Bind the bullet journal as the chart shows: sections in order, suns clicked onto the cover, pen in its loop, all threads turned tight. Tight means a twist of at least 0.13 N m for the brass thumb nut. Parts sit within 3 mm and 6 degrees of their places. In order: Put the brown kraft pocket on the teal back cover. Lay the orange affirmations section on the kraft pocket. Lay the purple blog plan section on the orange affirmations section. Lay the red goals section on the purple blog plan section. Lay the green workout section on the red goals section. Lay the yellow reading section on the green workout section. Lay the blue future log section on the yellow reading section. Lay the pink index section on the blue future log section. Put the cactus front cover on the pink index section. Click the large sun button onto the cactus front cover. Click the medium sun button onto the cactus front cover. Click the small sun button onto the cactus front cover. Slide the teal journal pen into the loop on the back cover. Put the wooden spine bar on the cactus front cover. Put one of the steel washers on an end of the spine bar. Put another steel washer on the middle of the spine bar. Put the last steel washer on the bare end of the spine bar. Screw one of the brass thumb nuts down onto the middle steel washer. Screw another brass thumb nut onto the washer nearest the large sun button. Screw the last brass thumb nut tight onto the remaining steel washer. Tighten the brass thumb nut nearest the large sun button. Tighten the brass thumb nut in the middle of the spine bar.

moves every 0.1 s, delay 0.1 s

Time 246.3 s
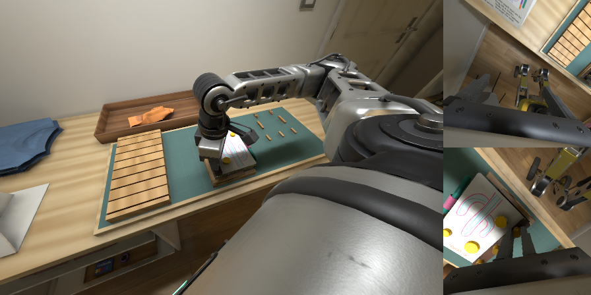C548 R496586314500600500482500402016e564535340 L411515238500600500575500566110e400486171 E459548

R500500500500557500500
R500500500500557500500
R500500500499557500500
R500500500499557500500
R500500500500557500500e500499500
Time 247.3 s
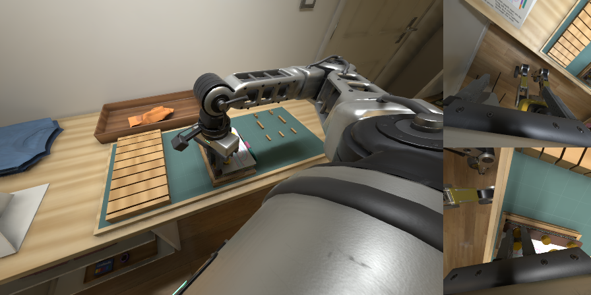C548 R496586314500600500432500573016e564536340 L411515238500600500575500566110e400486171 E459548

R500500500500557500500e498498500
R500500500500557500500
R500500500499557500500
R500500500499557500500
R500500500500557500500
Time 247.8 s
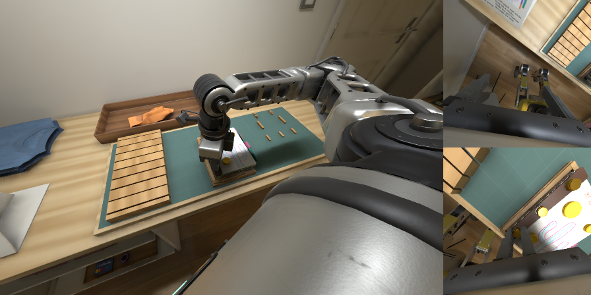C548 R496586314500600500529500596016e564536339 L411515238500600500575500566110e400486171 E459548

R500500499500558499500
R500500499500557500500e500498501
R500500500500540500500
R500500500500518500500
hold
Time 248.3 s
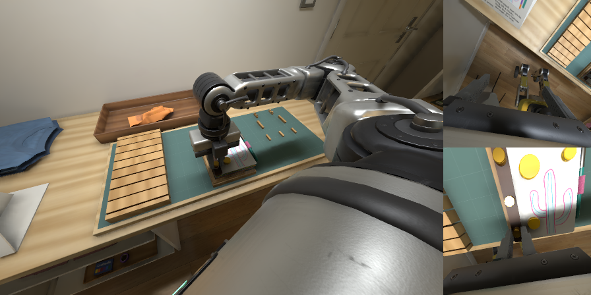C548 R496585314500600501593500536017e563536340 L411515238500600500575500566110e400486171 E459548

hold
hold
R500500500500512500500
R500500500500523500500
R500500500500527500500
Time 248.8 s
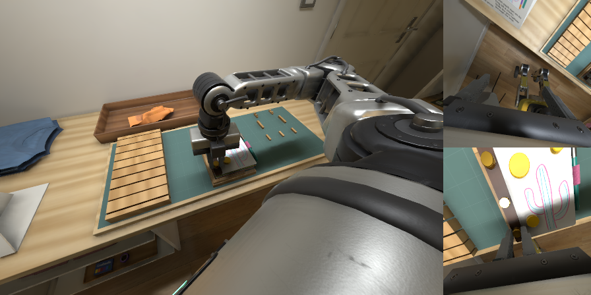C548 R496585314500600500598500518017e563536340 L411515238500600500575500566110e400486171 E459548

R500500500500527500500
R500500500500527500500
R500500500500527500500
R500500500500526500500
R500500500500527500500
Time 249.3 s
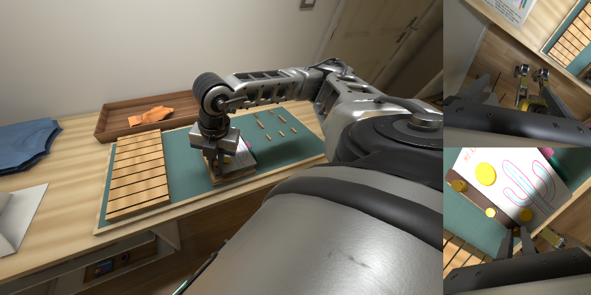C548 R496585314500600500595500470016e563537340 L411515238500600500575500566110e400486171 E459548

R500500500500528500500
R500500500500527500500
R501500500499527500500
R501500500499525500500
R501500500500516500500
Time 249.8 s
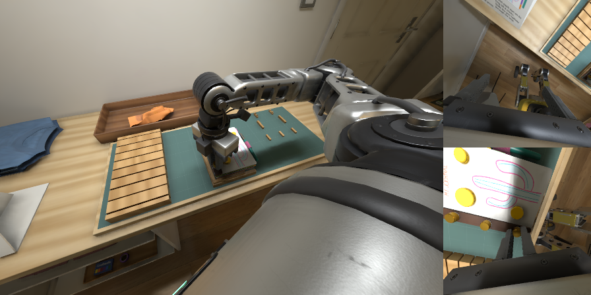C548 R496585314500600500570500428017e563538339 L411515238500600500575500566110e400486171 E459548

hold
hold
hold
R500500499500500499510
hold
hold
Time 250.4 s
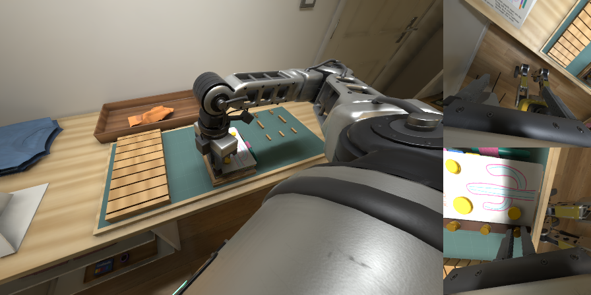C548 R496585314500600500562500422018e563538339 L411515238500600500575500566110e400486171 E459548

hold
R500498500500488500500
R500495500500465501500e501494500
R500492501500449501500e501492500
R500492501500445500500
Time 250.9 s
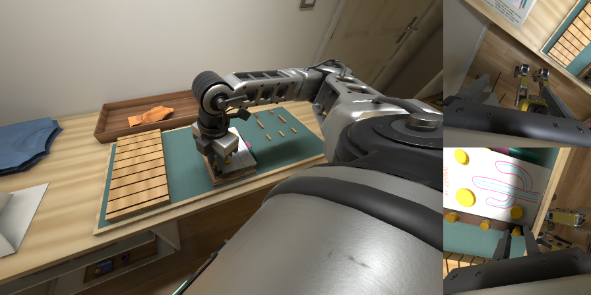C548 R496585314500600500573500431026e563537340 L411515238500600500575500566110e400486171 E459548

R499493503500444500500
R498496506500444500500
R496498510500444500500
R495499513500444500500
R494500516500444500500
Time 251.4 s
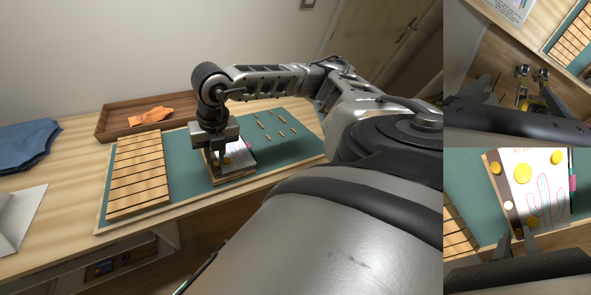C548 R496582316500600500596500526026e563536340 L411515238500600500575500566110e400486171 E459548

R493500518500444500500e498497501
R493500520500444501500e498496500
R492500522501444501500e500496501
R492501522501443501500
R492500522500443500500
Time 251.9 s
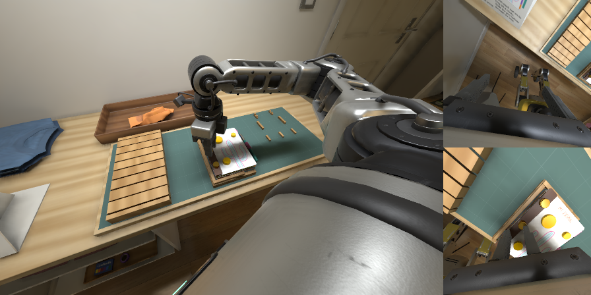C548 R492582326500600500516500599026e562535340 L411515238500600500575500566110e400486171 E459548

R492499521500444500500
R492500520500444500500
R493500519501444501500
R494500517501444501500
R495500514500443500500
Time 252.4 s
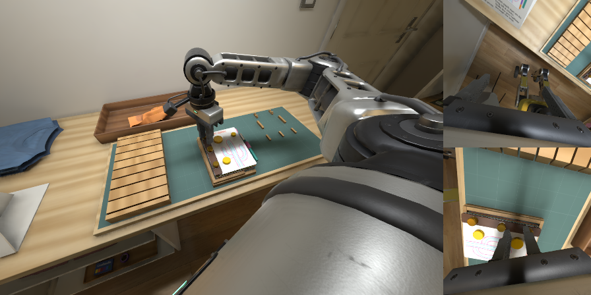C548 R488582337500600500423500564026e559535341 L411515238500600500575500566110e400486171 E459548

R496500511500443500500
R497501508500444500500e498496501
R499502504501444500500
R499503502501444500500
R500506500500444500500
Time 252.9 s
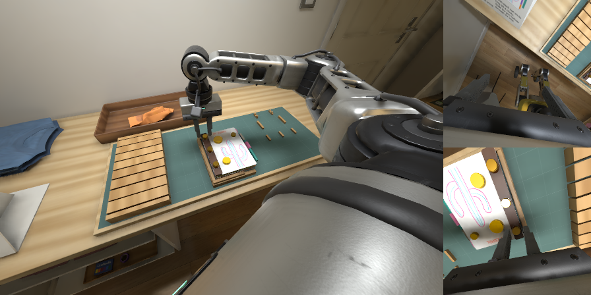C548 R486582343500600500406500465026e557534341 L411515238500600500575500566110e400486171 E459548

R500507500500444500500
R500508500500444500500
R500506500500456500500
R500503500500478500500
hold
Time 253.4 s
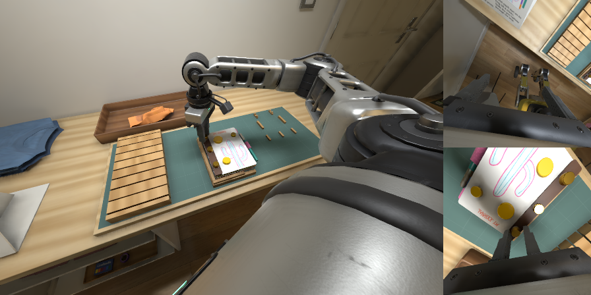C548 R486586343500600500476500403026e557535341 L411515238500600500575500566110e400486171 E459548

hold
R501500501500500500474
R502500501500504500500
R502500501500524500500
R501500500500545500500
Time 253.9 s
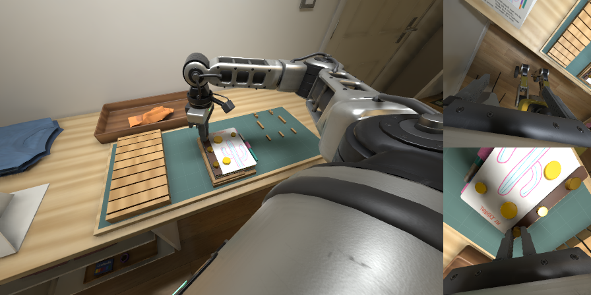C548 R486586343500600500476500403017e558535341 L411515238500600500575500566110e400486171 E459548

R501500500500555500500
R501500500500557500500e501499500
R501500499499557500500
R501500499499557500500
R501500499499557500500
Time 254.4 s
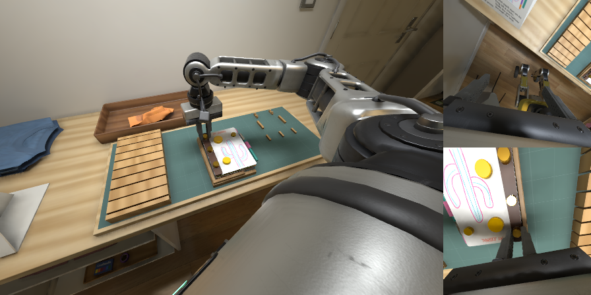C548 R486586343500600500409500459017e558535341 L411515238500600500575500566110e400486171 E459548

R500500499500557500500
R500500499500557500500
R500500499499557500500e500499500
R500500499499557500500
R500500499500557500500
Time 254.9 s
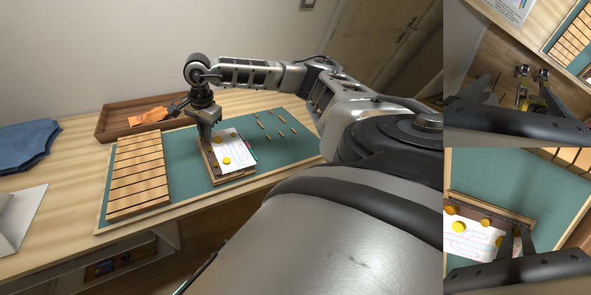C548 R486586343500600500426500567017e558536341 L411515238500600500575500566110e400486171 E459548

R500500500500557500500
R499500500500557500500
R499500500500557500500
R499500500500557500500
R499500500500557500500e501500500
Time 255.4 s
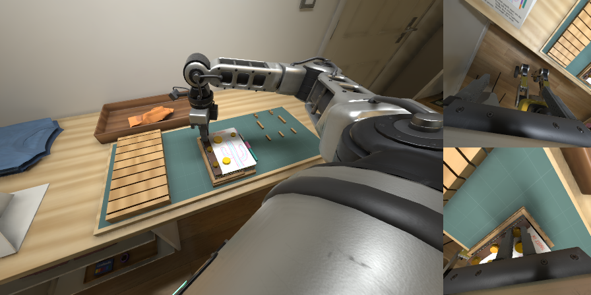C548 R486586343500600500521500598017e558538341 L411515238500600500575500566110e400486171 E459548

R499500501500558500500
R500500501500558500500
R501500500500557500500
R500500500500557500500
R500500500500554500500
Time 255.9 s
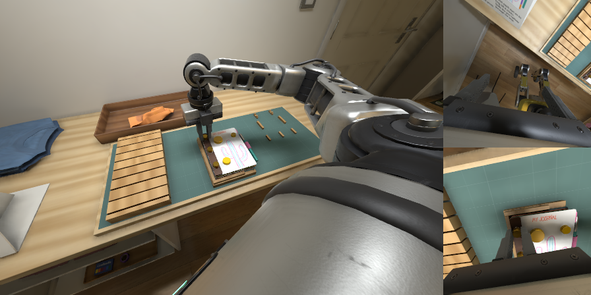C548 R486586343500600500595500531017e558538341 L411515238500600500575500566110e400486171 E459548

R500500500500534500500
R500500500500513500500
hold
hold
R500500500500511500500
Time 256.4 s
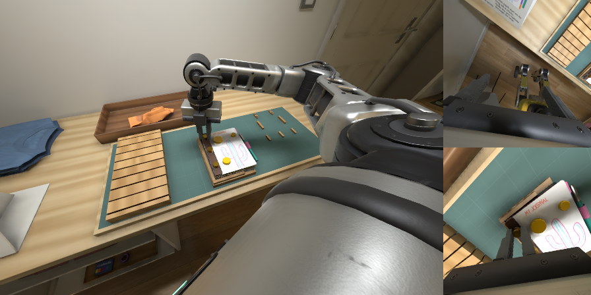C548 R486586343500600500600500490016e558539341 L411515238500600500575500566110e400486171 E459548

R500500500500522500500e499496501
R500500500500527500500
R500500500500528500500
R500500500500528500500
R500500500500527500500
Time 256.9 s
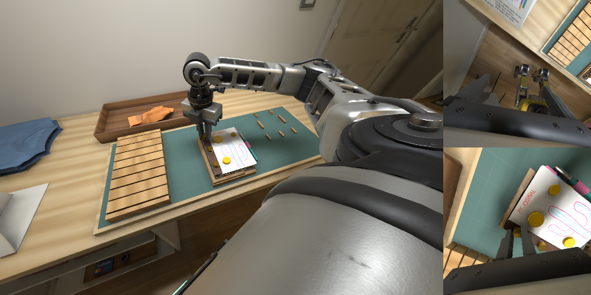C548 R486586343500600500588500452017e558538341 L411515238500600500575500566110e400486171 E459548

R500500500500527500500
R500500500500527500500
R500500500500526500500
R500500500500526500500
R500500500500527500500
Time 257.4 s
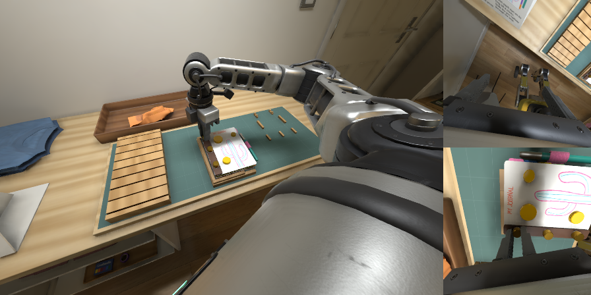C548 R486586343500600500555500417016e558539341 L411515238500600500575500566110e400486171 E459548

R500500500500526500500
R500500500500517500500
hold
hold
R500500500499501500510
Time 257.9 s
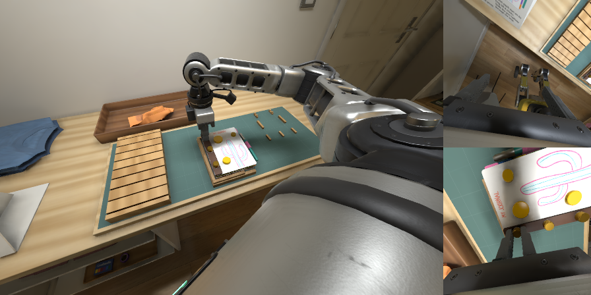C548 R486586343500600500529500404017e558539341 L411515238500600500575500566110e400486171 E459548

R500500500499501500509
R500500500500500500500
hold
R500499500500496500500
R500496500500476500500
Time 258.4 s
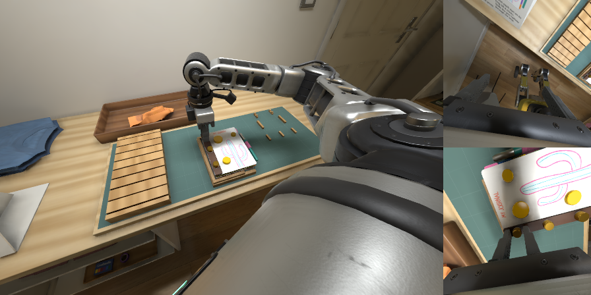C548 R486586343500600500529500404026e558539341 L411515238500600500575500566110e400486171 E459548

R500493500500455500500
R500492499500445500500
R500492499500442500500
R501494498500442500500
R501497496500442500500e504495500
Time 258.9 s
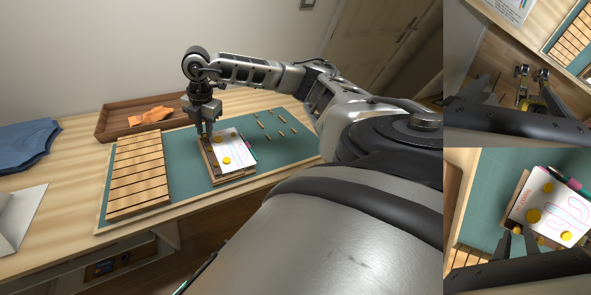C548 R486582343500600500592500461026e557538341 L411515238500600500575500566110e400486171 E459548

R502499494500442500500e504494500
R503500493500442500500
R504501492500443500500
R504500491500443501500
R504500489500442501500
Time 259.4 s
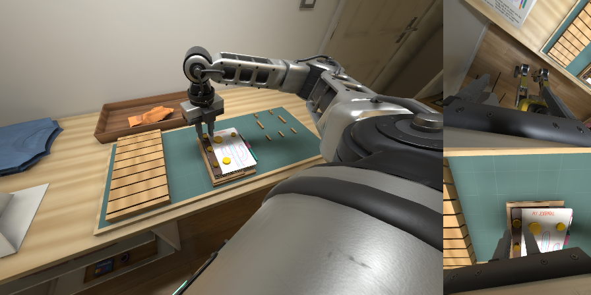C548 R488582339500600500579500562026e559537341 L411515238500600500575500566110e400486171 E459548

R504500489500442500500
R504500489500442500500
R504500489500443500500
R504500490500443500500
R504500490500442500500e503497499
